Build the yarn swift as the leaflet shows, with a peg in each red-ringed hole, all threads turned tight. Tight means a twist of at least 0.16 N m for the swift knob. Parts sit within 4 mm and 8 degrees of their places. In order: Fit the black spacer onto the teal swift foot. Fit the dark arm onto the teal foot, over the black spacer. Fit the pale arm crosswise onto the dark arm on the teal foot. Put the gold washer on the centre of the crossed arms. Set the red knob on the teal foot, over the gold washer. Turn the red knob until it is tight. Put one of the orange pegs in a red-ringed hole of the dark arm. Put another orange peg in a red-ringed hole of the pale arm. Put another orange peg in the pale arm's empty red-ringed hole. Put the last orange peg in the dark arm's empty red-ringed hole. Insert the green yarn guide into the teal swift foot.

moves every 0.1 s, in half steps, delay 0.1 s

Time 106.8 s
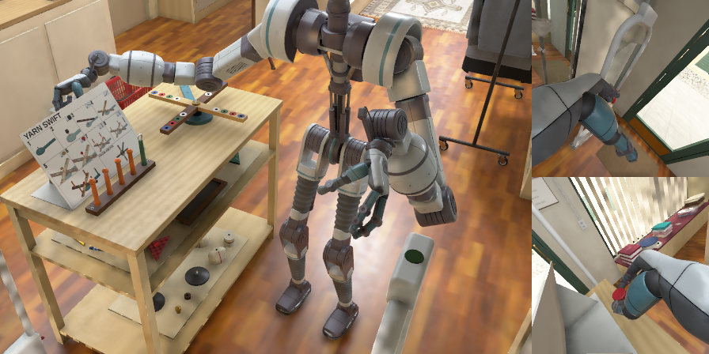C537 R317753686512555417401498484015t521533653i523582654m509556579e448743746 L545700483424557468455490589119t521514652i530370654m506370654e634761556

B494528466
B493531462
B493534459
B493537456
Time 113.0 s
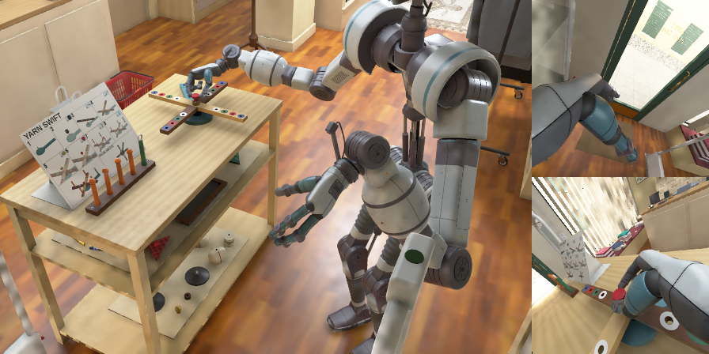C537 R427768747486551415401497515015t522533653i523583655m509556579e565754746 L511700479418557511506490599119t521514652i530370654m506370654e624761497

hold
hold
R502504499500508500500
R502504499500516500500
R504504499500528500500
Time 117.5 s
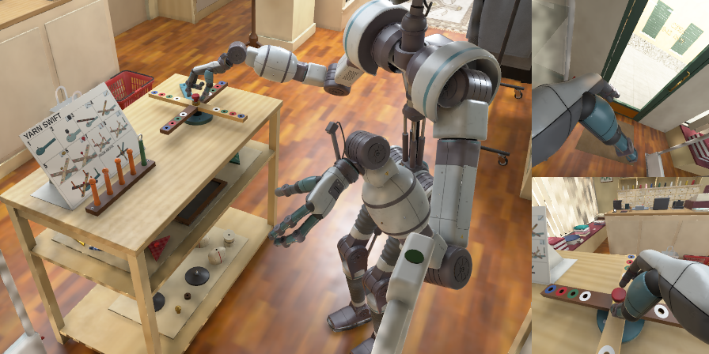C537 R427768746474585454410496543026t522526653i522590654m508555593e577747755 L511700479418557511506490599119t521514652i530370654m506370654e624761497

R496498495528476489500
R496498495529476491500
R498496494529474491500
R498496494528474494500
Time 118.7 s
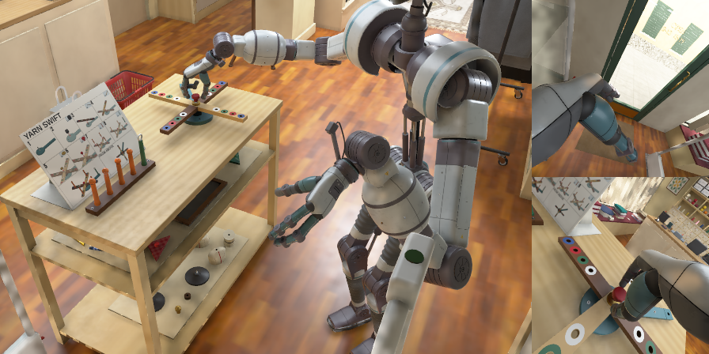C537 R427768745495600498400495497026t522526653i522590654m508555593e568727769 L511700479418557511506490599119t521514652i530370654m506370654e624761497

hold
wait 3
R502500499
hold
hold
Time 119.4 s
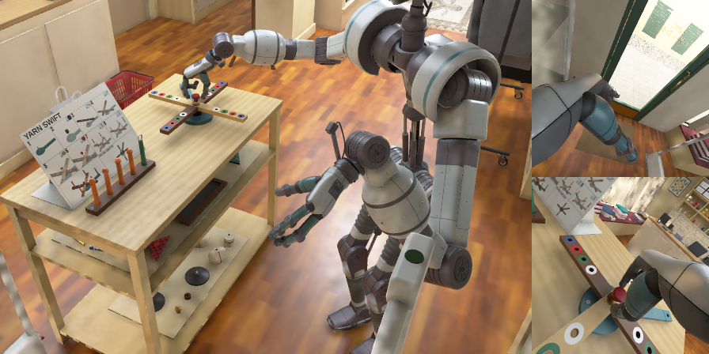C537 R427768745496600499400496497026t522526653i522590654m508555593e568726769 L511700479418557511506490599119t521514652i530370654m506370654e624761497

hold
Rt500503500i500498500
Rt500507500i500495500
Rt500504500i501491500
Rt500504500i500496500
Rt500503500i500496500
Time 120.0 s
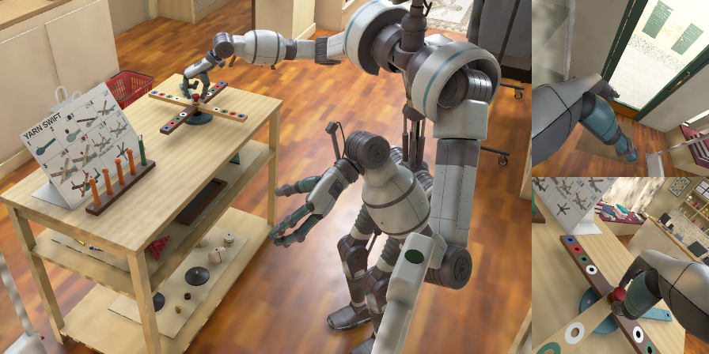C537 R427768745496600499400496497019t522531653i523586654m508555593e568726769 L511700479418557511506490599119t521514652i530370654m506370654e624761497

Rt499500500i499502500
Rt500507498i501491498m500500499
Rt501517495i503482495m500499496
Rt502524493i504475493
Rm500500496
R500498500500508500500t502523494i504476493m500500496e501498502
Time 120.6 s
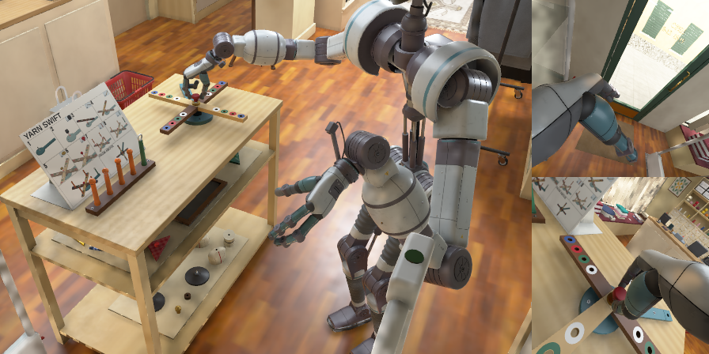C537 R427768745496600499400496497014t522533653i523583654m508554589e568726769 L511700479418557511506490599119t521514652i530370654m506370654e624761497

R499498498500526500500m500500496
R501500497500550500500t502524493m500500496
R501500497500574500500
R501500497500590500500t504524493m501500496
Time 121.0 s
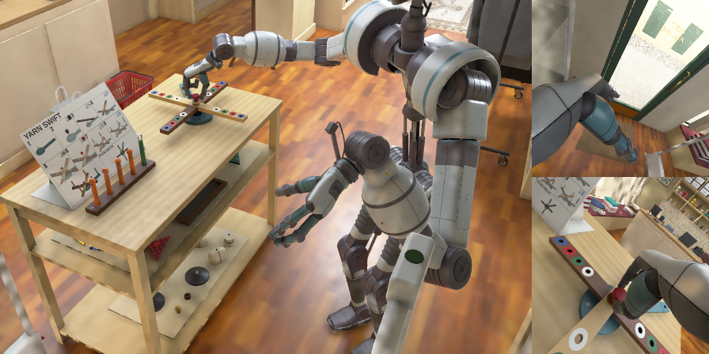C537 R427768745496600500402496520014t520533653i524582654m508554584e566731766 L511700479418557511506490599119t521514652i530370654m506370654e623761496

R499500498502600499500
R499500498502606499500t505523494m500500497
R499500496502608499500i502477493m500501498e405518446
R498500494502604499500e397476471
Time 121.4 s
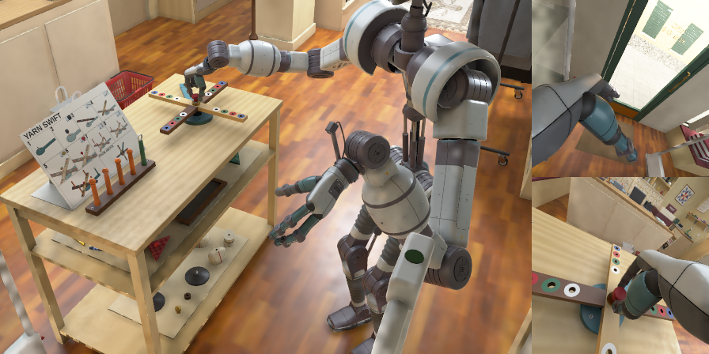C537 R427768745496600502438496579015t521533653i524582654m509554580e553739755 L511700479419557511506490599119t521514652i530370654m506370654e623761496

R499498498503586497500e410466478
R500498500503562497500t505521494i503478493m500501499
R500498500501536497500t504521494i503480494
Rt504520494
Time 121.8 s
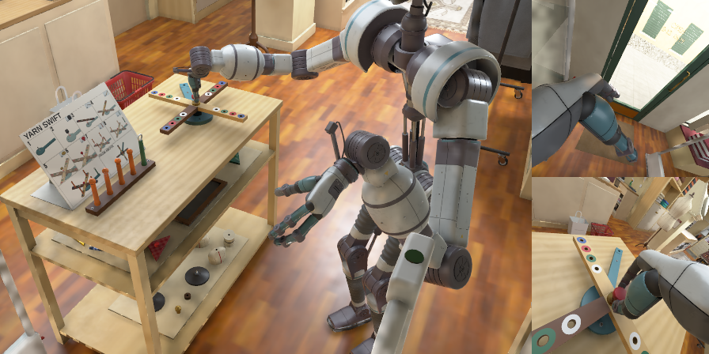C537 R427768745498600504484496599015t521533653i523582654m509555579e541735752 L510700479418557511506490599119t521514652i530370654m506370654e624761497

Ri503481494
Rt504519495
Rt503517496i502483496
Rt501507499i501493499
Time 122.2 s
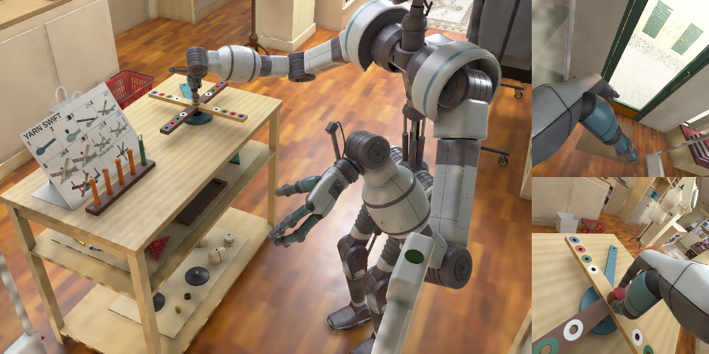C537 R427768745499600504491496599016t522533653i523582654m509556579e539736750 L511700479418557511506490599119t521514652i530370654m506370654e624761497

R499500498500496500500t499500500i500501500
R500500500500490500500t500499500
R500500500500484500500i500501500
R501500502500466500500t500499500e531480537
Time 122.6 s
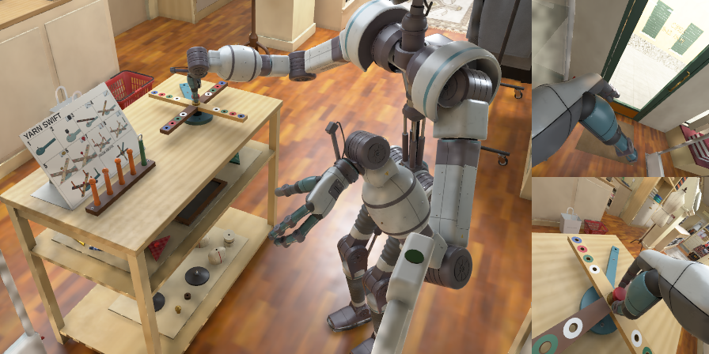C537 R427768745499600504484496599019t521531653i523585655m509556579e540735751 L511700479418557511507490599119t521514652i530370654m506370654e624761497

R500500500500444500500t500498500i500502500
R502500499498424501500t500495500i500504500m500499503e574504536
R502498499498410501500i499504500m500499507e590532517
R503502503498398501500m500500507
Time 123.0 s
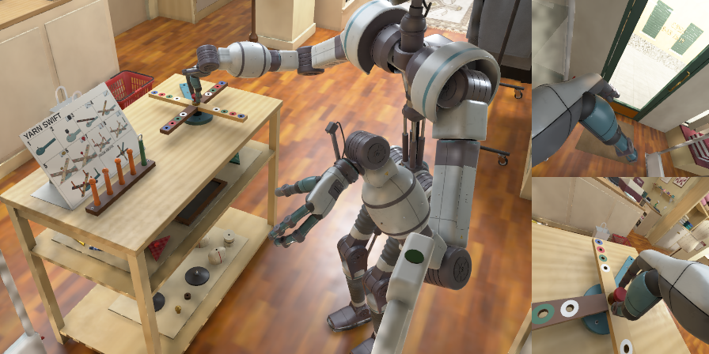C537 R427768745498600503447496585023t521528653i522588655m509555580e548733758 L511700479418557511507490599119t521514652i530370654m506370654e623761496

R502502506500392500500m500500508
R501498504499394503500t500501500m499500507
R501498504497402503500m499500503
R500500504496410501500m500500502
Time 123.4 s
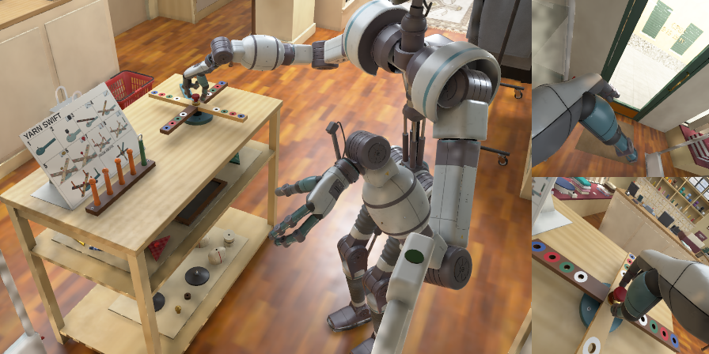C537 R428769745497600502404497527025t521527653i522589655m509555590e564730766 L511700479418557512507489599119t521514652i530370654m506370654e623761497

R499498503496416501500m500500502
R496498501496418501500
R499500503496420501500e475472507
R497498503498420501500m500500501
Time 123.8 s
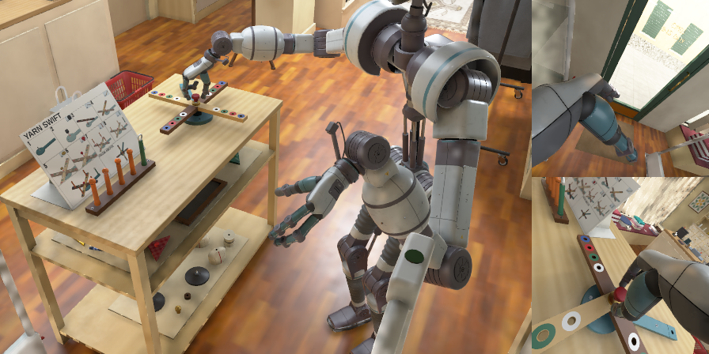C537 R428769745496600499405496469024t521527653i522590655m508555592e566720772 L511700479418557511507489599119t521514652i530370654m506370654e623761497

R498498501498420501500
R498502501497422499500
R498500501497426499500
R498500501499430498500
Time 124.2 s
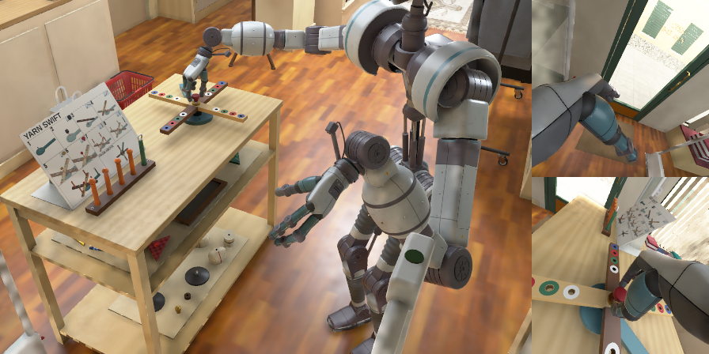C537 R427769745497600496440495420024t521527653i522590655m509554593e553715770 L511700479418557511506490599119t521514652i530370654m506370654e624761497

R498498501499434498500
R498498501499438498500
R500498500499442498500
R501500502501444497500
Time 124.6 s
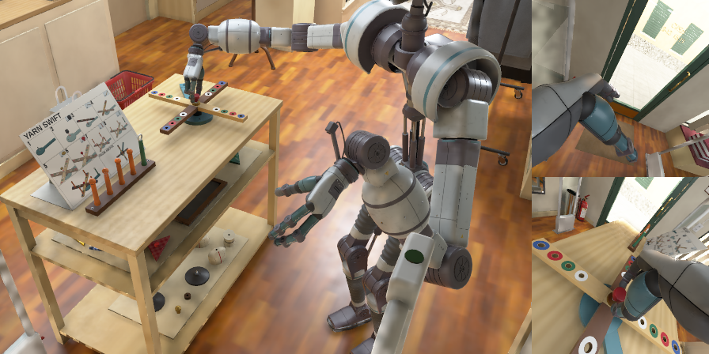C537 R427768745498600495475495403024t521527653i522590655m509554593e542712767 L511700479418557511506490599119t521514652i530370654m506370654e624761497

R500498500501444497500e430484467
R500498500501444497500
R500498500499444498500
R499500498499444498500
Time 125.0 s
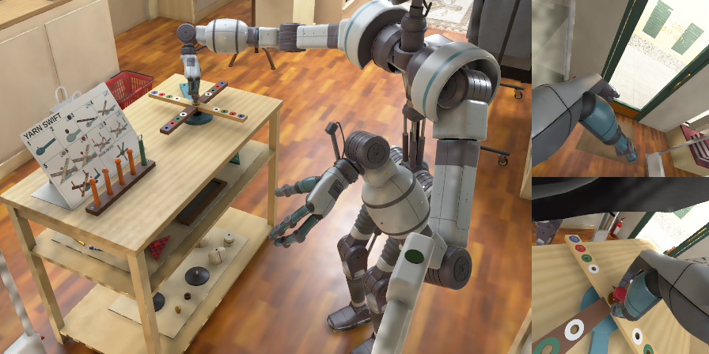C537 R427768745500600495514495401024t521527653i522590655m509554593e529709761 L511700479419557511506490599119t521514652i530370654m506370654e623761497

R499500498502446499500
R499500498502450499500e447488462
R500498500501460497500e458476473
R500496500501476497500
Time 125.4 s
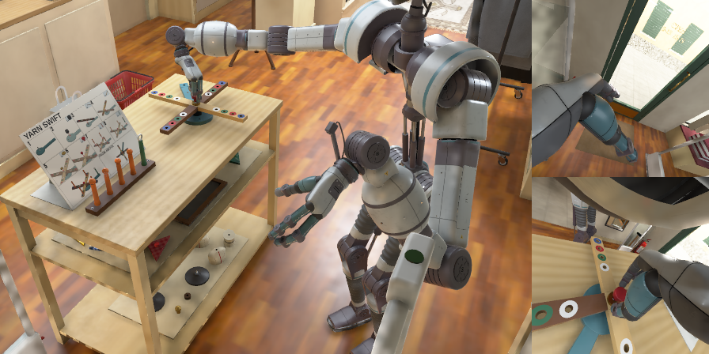C537 R427768745501600495548495412024t521527653i522590655m509554593e518709752 L511700479418557511506490599119t521514652i530370654m506370654e623761496

hold
hold
hold
Rt500503500i501496500
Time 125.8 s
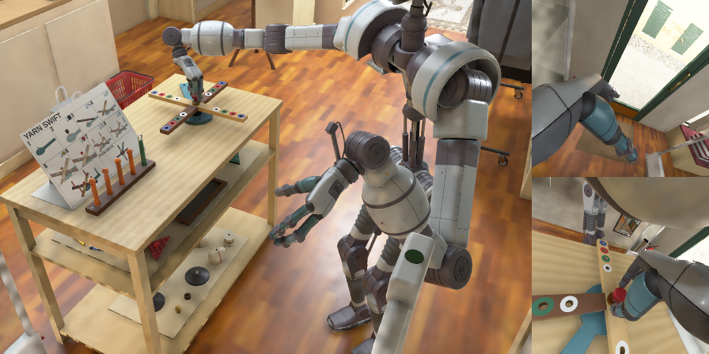C537 R427768745502600496554495416024t521527653i522590655m509554593e515707750 L511700479418557511506490599119t521514652i530370654m506370654e624761497

Rt500505500i501494500
Ri501494500
Rt500504500i500494500
Rt500502499i500496499
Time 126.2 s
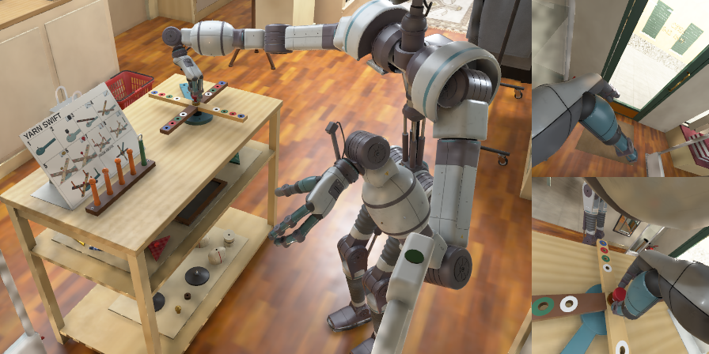C537 R427768745502600496554495416017t522531653i523584655m509555593e515707750 L511700479418557511506490599119t521514652i530370654m506370654e624761497

Rt501512497i502487497m500500497
Rt502521494i504479493m500499496
Rt502525493i504476492
R500500500500506500500t502525493i504475492m500500496
R500500500500522500500i503476492m500500496
R501500502501538502500m500500496
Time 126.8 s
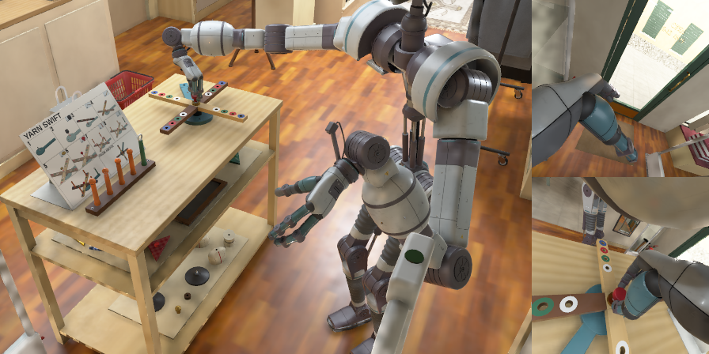C537 R427768745502600496552495415015t522533653i524582654m509554588e515707750 L511700479418557511507489599119t521514652i530370654m506370654e624761497

R501500502501548502500m500500496e548484548
R501500502500550500500
R499500503498552501500m500500496
R499500503499552503500
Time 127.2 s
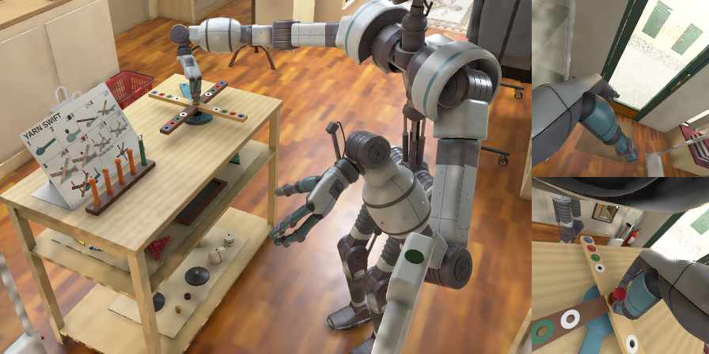C537 R427768745502600496525496403015t520533653i523582654m509554583e523705758 L511700479418557511507490599119t521514652i530370654m506370654e624761497

R499500503499546503500t504524493i504476493m500501497
R499500503499538503500e543466539
R499500503498536501500
R498500501498534501500
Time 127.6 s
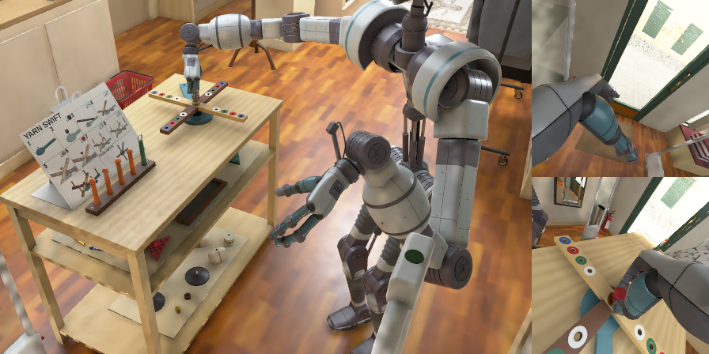C537 R427768745500600496490496401015t521533653i523582655m509555580e535697769 L511700479418557511507489599119t521514652i530370654m506370654e624761497

R498500501499534503500t503522494i503477493m500501499
R500502500499534503500t503521494i503478493e541490523
R500502500501540502500i503479494e548520518
R500502500500548500500t503521495i503480494e561550513
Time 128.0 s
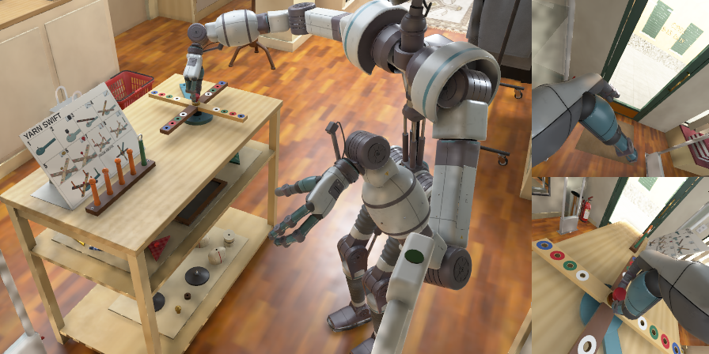C537 R427768745499600496467495406016t521532653i523582655m509556579e543695773 L511700479418557511507489599119t521514652i530370654m506370654e623761497

R501502502500552500500e565566507
R501502502498554501500t503521495e563566504
R501502502501558502500
R501502502501568502500t503520495i503481495
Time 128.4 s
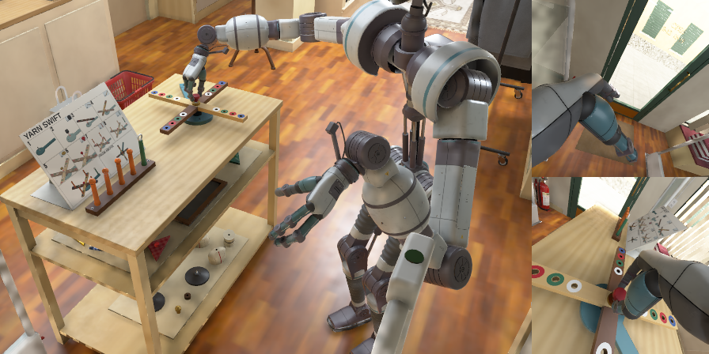C537 R427768745498600496435496424016t521532653i523582655m509556579e555706775 L511700479418557511507489599119t521514652i530370654m506370654e624761497

R502502499501574502500t503519495e559528508
R502502499501576502500i502482495e555570488
R502504499501578502500t503518495e544608464
R502504499500580500500t503516496i502482495e529602459
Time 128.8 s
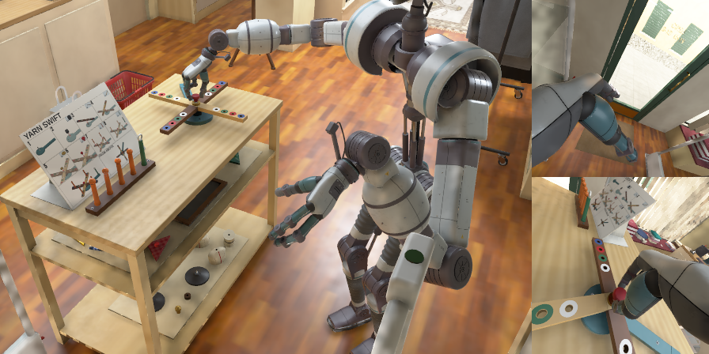C537 R427768745496600498406496466016t522533653i523583655m509556579e566718773 L511700479418557511507489599119t521514652i530370654m506370654e624761497

R502504499500582500500
R502504499502586499500t502516496
R502504499502592499500
R501504497504600499500
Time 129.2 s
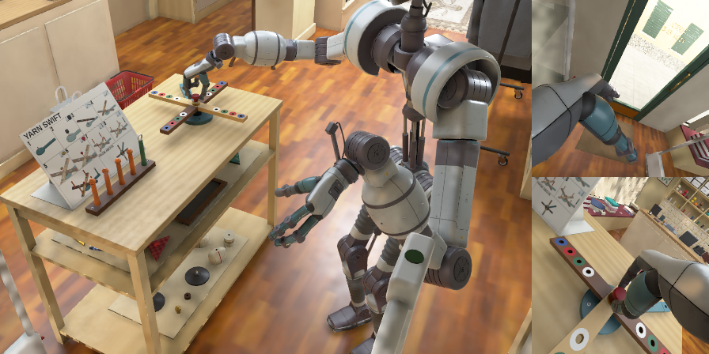C537 R427768745496600499403496524016t522533653i523583655m509556579e566730766 L511700479418557511506490599119t521514652i530370654m506370654e623761496

R501504497504606499500
R501504497503608497500
R501504497503608497500e401512448
R500504496503606497500e392464475
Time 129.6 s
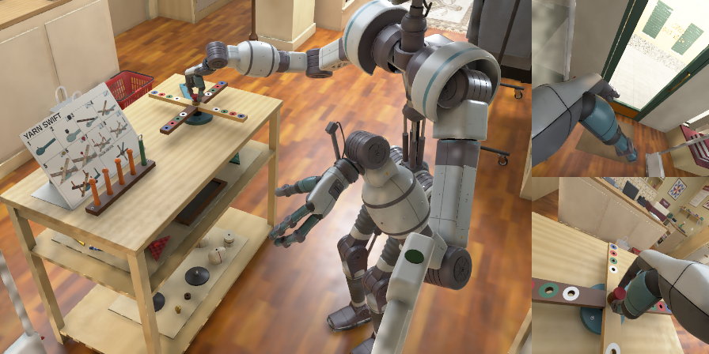C537 R427769745496600501444497583016t523533653i523583655m509556579e551738755 L511700479419557511506490599119t521514652i530370654m506370654e623761496

R501502497503600497500e394442487
R500502500500578496500e416450487
R499500498500552496500e434430506
R500500500500528496500e461434517
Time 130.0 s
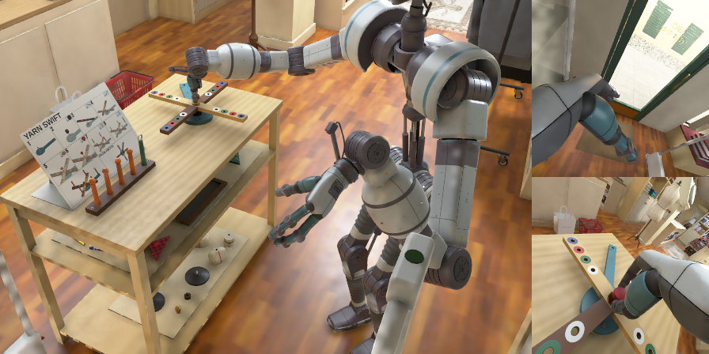C537 R427769745499600503503497600016t522533653i523583655m509556579e534727754 L510700479419557511506490599119t521514652i530370654m506370654e623761497

hold
R502500499499502498500t502518496i503481495
hold
Rt501514497i502485496
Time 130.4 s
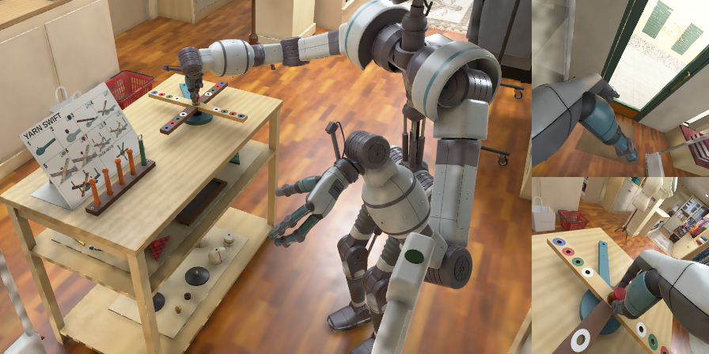C537 R427769745500600504511496599016t522533653i523583655m509556579e532722755 L511700479418557511506490599119t521514652i530370654m506370654e624761497

R500500500500498500500t500505499i500494499
R500500500500496500500t500499500i499500500
R502500499500490500500i500501500
R502502499499482498500t500499500
R501502502499462498500i500500499
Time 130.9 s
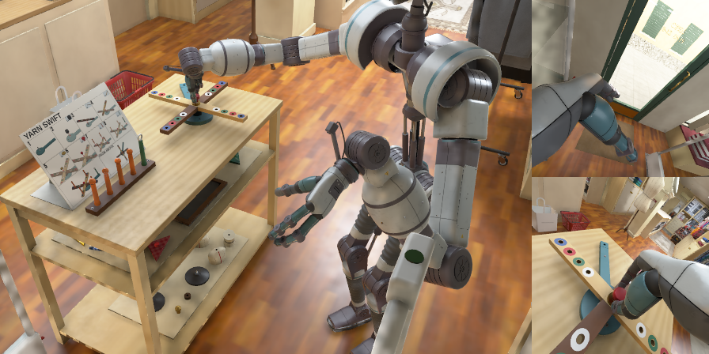C537 R427769745500600504508496600018t522531653i522585655m509556579e532722756 L511700479418557511507490599119t521514652i530370654m506370654e624761497

R501500502500444500500t500497500i500502500e544444558
R503500501498434501500t500495500i500505500m500499503e557448560
R501498497498430501500t499495500i499505500m500500507e566482543
R499496498498430501500t499498500i499502500m500500507e577530522
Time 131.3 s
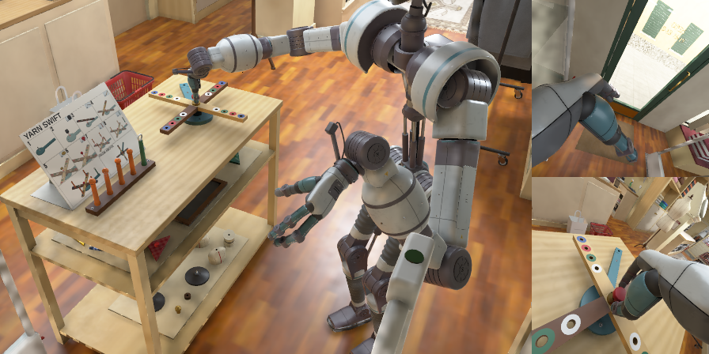C537 R428769745500600504469496595024t522527653i523588655m509555580e543713767 L511700479418557512507489599119t521514652i530370654m506370654e623761497

R502502499498424501500m500500507e587568503
R501502504498416501500e593564503
R500498506499410503500
R502500506499406503500m500500503
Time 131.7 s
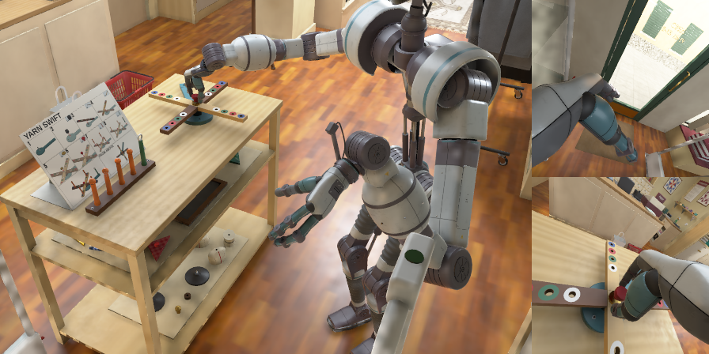C537 R428769744499600502429497570026t521526653i522590655m509555588e555722768 L511700479418557511507489599119t521514652i530370654m506370654e624761497

R501502504499406503500
R499500503499412503500
R499498503497420503500m500500502
R499498503496426501500
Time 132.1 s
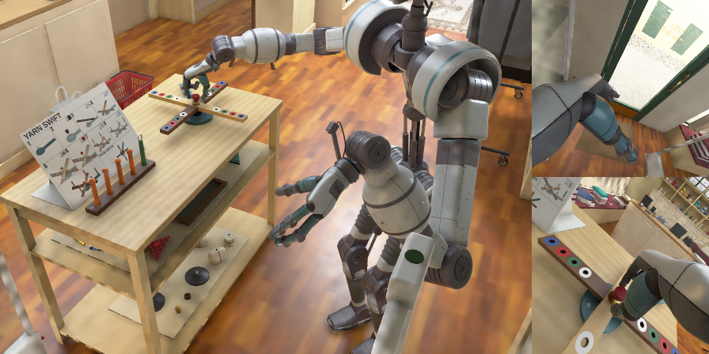C537 R428769745497600501401497513026t521526653i522590655m509555591e566716774 L511700479418557511507490599119t521514652i530370654m506370654e624761497

R497498503498428501500m500499502
R497498503498428501500
R497498503498428501500
R498500501497426499500
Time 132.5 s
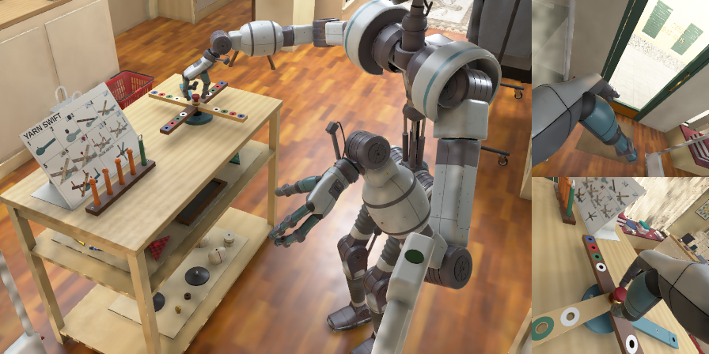C537 R428769745496600499407496463025t521526653i522590655m509554593e564709776 L511700479418557511507490599119t521514652i530370654m506370654e624761497

R498500501497424499500
R498498501497424499500
R496498501497434499500
R498498501499444498500
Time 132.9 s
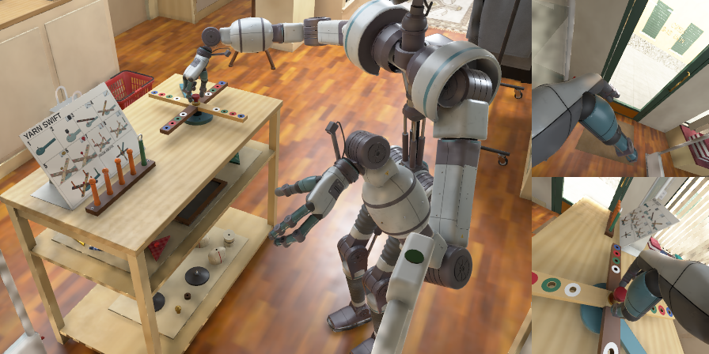C537 R428769745497600497438496421025t521526653i522589655m509554593e553707774 L511700479418557511506490599119t521514652i530370654m506370654e624761497

R498498501499450498500
R500498500499452498500
R500498500500454500500
R500500500500454500500e441496473
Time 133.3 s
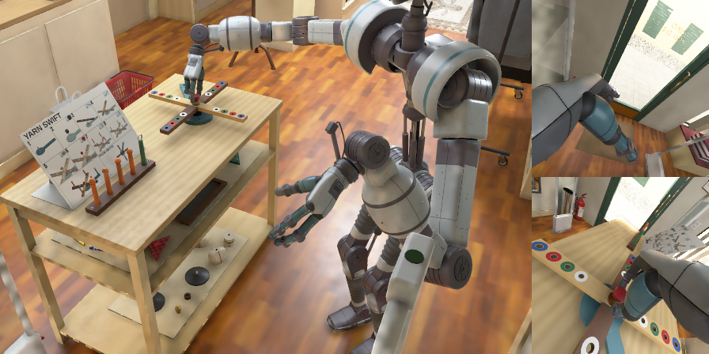C537 R427769745499600495475495403025t521526653i522589655m509554593e539705768 L511700479418557511506490599119t521514652i530370654m506370654e624761497

R498500501501452497500
R498498501501452497500
R497498499502452499500
R499500498502448499500
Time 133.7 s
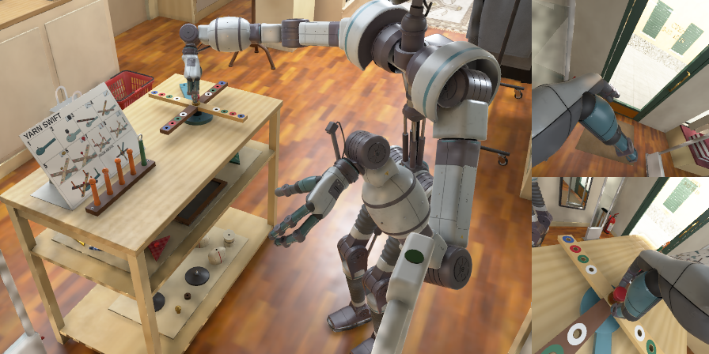C537 R427769745500600495504495400025t521526653i522589655m509554593e530706763 L511700479418557511506490599119t521514652i530370654m506370654e623761497

R499502498501442497500
R499500498501440497500
R499500496501442497500e442492454
R499498496502446499500e453480466
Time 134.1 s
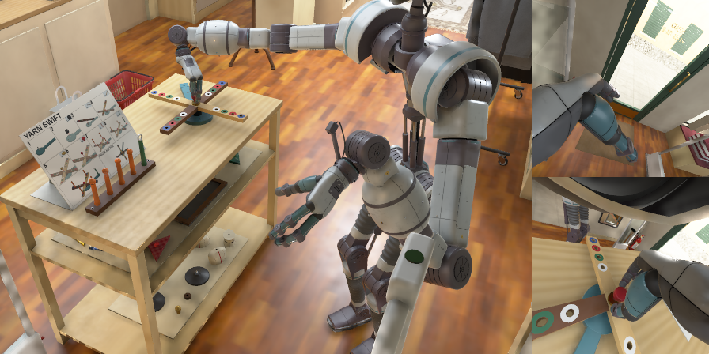C537 R427769745501600495547495412025t521526653i522589655m509554593e516707751 L511700479419557511506490599119t521514652i530370654m506370654e623761497

R499498498502458499500e465476477
R500498500502478499500
hold
hold
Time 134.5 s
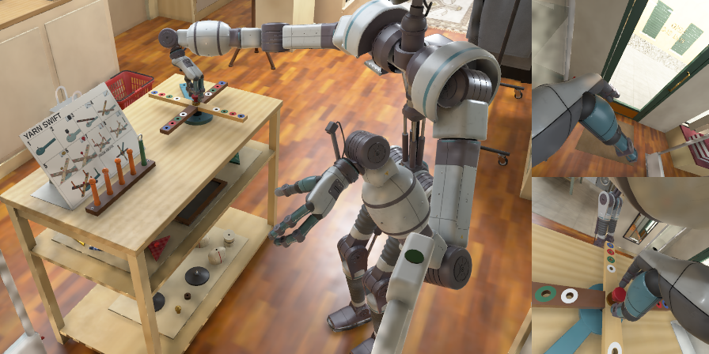C537 R427768745502600496566495425025t521526653i522589655m509554593e511704748 L511700479418557511506490599119t521514652i530370654m506370654e624761497

hold
Rt500503500i500496500
Rt500505500i501494500
Rt500505500i501494500
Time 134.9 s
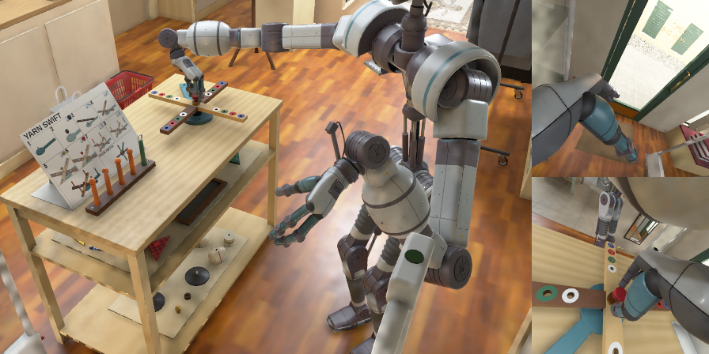C537 R427768745503600496566495425022t521528653i522588655m509554593e511704748 L511700479418557511506490599119t521514652i530370654m506370654e624761497

Rt500505500i501494500
Rt500504500i500499500
Rt501506498i501492498m500500499
Rt501515496i502483495m500500496
Rt502522494i504476493
R500500500500506500500t502523493i504476492m500500496
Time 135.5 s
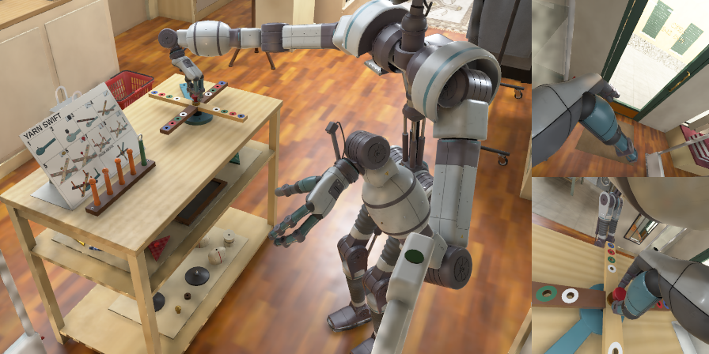C537 R427768745503600496566495425016t522532653i523583655m509554592e511704748 L511700479418557511506490599119t521514652i530370654m506370654e624761497

R501500502500522500500t502523493i504476492m500500496
R501500502500544500500m500500496e536488540
R501500502501572502500m500500496e562456573
R501498502501590502500m500500496e580416594
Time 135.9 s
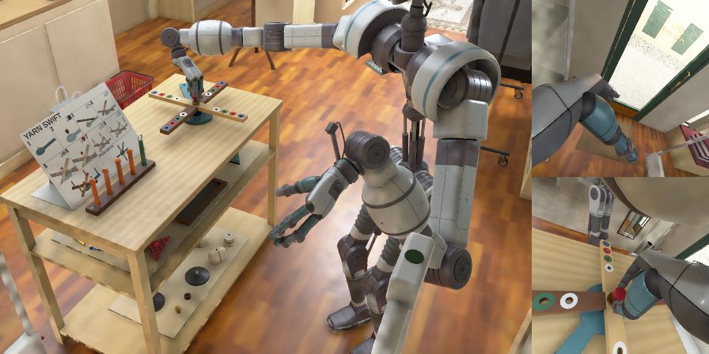C537 R427768745503600496554495416015t521533653i523582655m509554586e514704751 L510700479418557511507489599119t521514652i530370654m506370654e624761497

R501498502499598503500e585384594
R501500504497596503500i503477493m500500496
R501500502497582503500
R501500502496562501500
